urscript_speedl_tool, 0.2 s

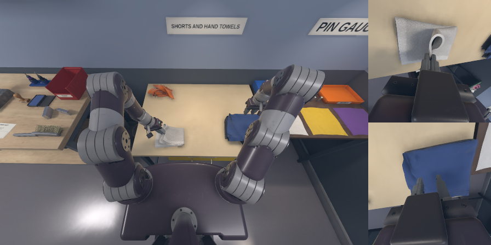R 414 632 470, 5 99 10, 100 -5 1, 34. L -140 713 372, 43 90 1, 90 -43 0, 5. Base. Head 0 58. Camera 1606, 0 85 53, 100 0 0

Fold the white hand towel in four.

speedl(in_tool([0.001, -0.002, 0.000, 0.00, 0.00, 0.00]), a=5) # right
rq_move(163) # right
speedl(in_tool([0.002, -0.082, 0.025, -0.11, -0.02, -0.02]), a=5) # left
rq_move(238) # left
set_base([0.000, 0.000, 0.00])
set_head([0.00, 0.00])
